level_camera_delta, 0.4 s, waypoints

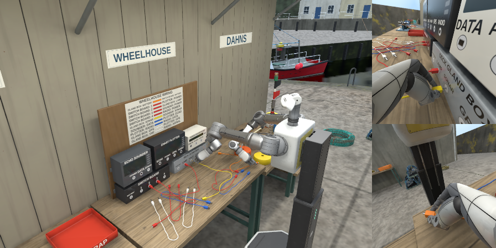R 540 1131 1859, 74 67 8, 11 0 -99, 3, tips 16 36 134, 18 61 135, 7 49 68, -11 46 60. L 41 1121 1897, -49 78 39, 63 0 78, 1, tips 17 -39 133, 17 -63 134, 7 -48 67, -11 -46 60. Base. Camera 1168, -1 38 92, 100 3 0

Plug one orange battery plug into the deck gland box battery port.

R499500500500500500497t502518494i503483493m500500500r500500499 L502500496500501500499t501463481i507537479r500501500 B500500500
